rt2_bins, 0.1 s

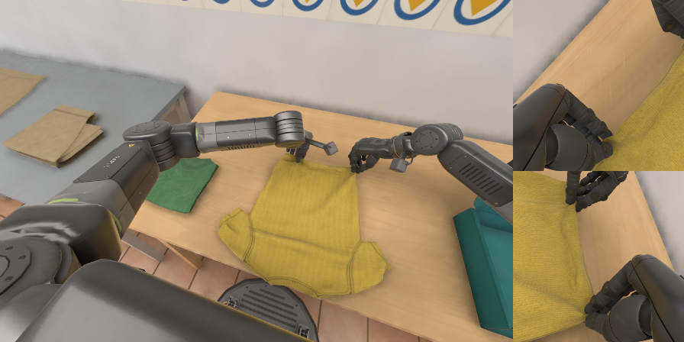R 552 -147 51, 0 0 -100, 50 86 0, 0, tips 14 39 125, 21 49 125, 5 50 126, -12 47 122, -28 49 109. L 538 33 57, 0 0 -100, -98 21 0, 0, tips 16 -38 125, 22 -52 126, 4 -51 126, -12 -47 121, -28 -49 109. Base. Head 18 51. Camera 88 23 565, 56 20 -80, 32 -95 -2

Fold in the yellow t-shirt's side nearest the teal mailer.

0 130 127 133 128 128 127 255 128 128 128 128 128 128 128 128 128 128 128 128 128 128 128 130 128 133 128 128 128 255 128 128 128 128 128 128 128 128 128 128 128 128 128 128 128 128 128 128 128 128
